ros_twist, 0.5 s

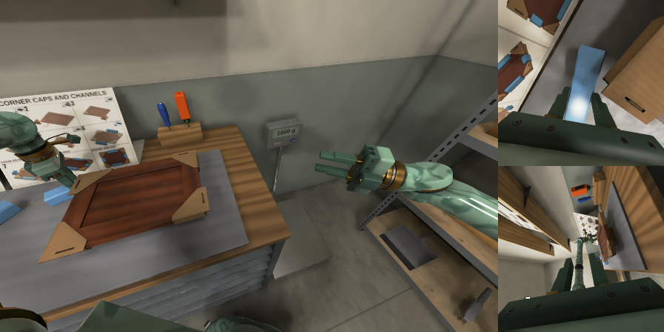R 478 -97 217, 9 100 0, -1 0 -100, 30. L 384 673 55, 0 0 -100, -61 -80 0, 41. Base. Head 12 45. Camera 157 17 494, 69 15 -71, 21 -98 0

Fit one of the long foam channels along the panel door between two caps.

right_twist: {linear: {x: 0.000, y: 0.001, z: 0.001}, angular: {x: 0.00, y: 0.00, z: 0.00}}
right_gripper: {position: 0.030}
left_twist: {linear: {x: 0.038, y: 0.035, z: 0.135}, angular: {x: -0.01, y: -0.01, z: -0.05}}
left_gripper: {position: 0.038}
cmd_vel: {linear: {x: 0.000, y: 0.000}, angular: {z: 0.000}}
head: {pan: 0.00, tilt: 0.00}
